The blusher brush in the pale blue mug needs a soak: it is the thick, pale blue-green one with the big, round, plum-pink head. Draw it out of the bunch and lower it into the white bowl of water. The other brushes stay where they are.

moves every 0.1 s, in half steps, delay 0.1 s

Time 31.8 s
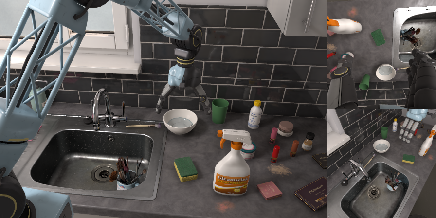C533 R519657485500600499402500521152t500408676i530590678m500590678r470590678e461527406

hold
Ri500503499r500503499
Ri500513494r500513494
Ri500521490r500521490
Ri500528482r500528482
R500500500i500521485r500521485
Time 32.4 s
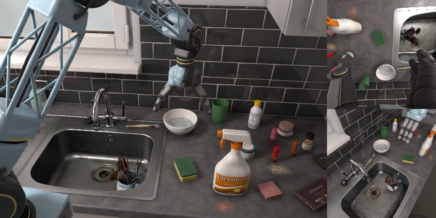C533 R519657485500600499402500521152t500408676i530606671m500590678r470606671e461527406

Ri500512490r500512490
hold
Ri500508494r500508494
Ri500507494r500507494
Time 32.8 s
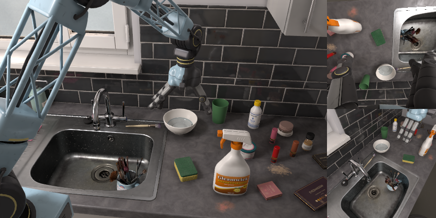C533 R519657485500600499402500521152t500407676i530618663m500590678r470618663e461527406

R490504498t500504500m500497500
R472510495496500500500t500507500m500493500
R452522494494500500500t500510500m500490500
R436536492490500500500t500511500m500489500
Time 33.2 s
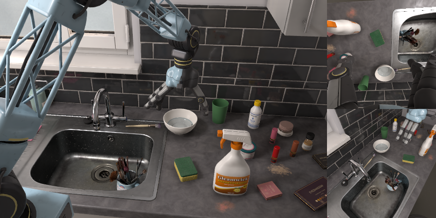C533 R515658484500600498402500521149t500412676i530625657m500585679r470625657e460527407

R426550491488500500500t500510499m500489499
R422560489486500501500t500508499m500489499
R422564489484500501500t500507499m500490499
R422566491484498501500t500506500m500490500
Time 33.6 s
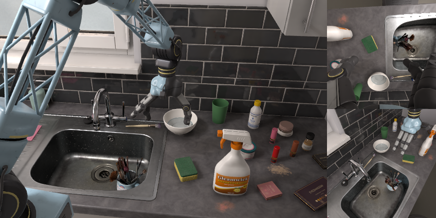C533 R501668482500599490402502521124t500424676i530625657m500571678r470625657e456527411

R424568491482498501500t500507500m500489500
R426570491482500501500t500508500m500488500
R428570491482500501500t500508500m500488500
R426572491482500503500t500509500m500488500
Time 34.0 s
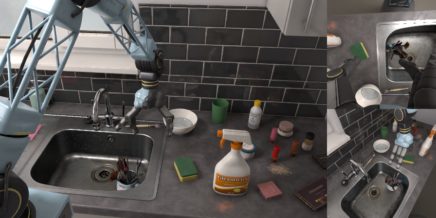C533 R486682480500597478402504520104t500431676i530625657m500558678r470625657e453531421

R428572491484500503500t500509500m500488500
R432574491484500501500t500509500m500488500
R434574491486500501500t500509500m500488500
R434576493486498501500t500509500m500488500
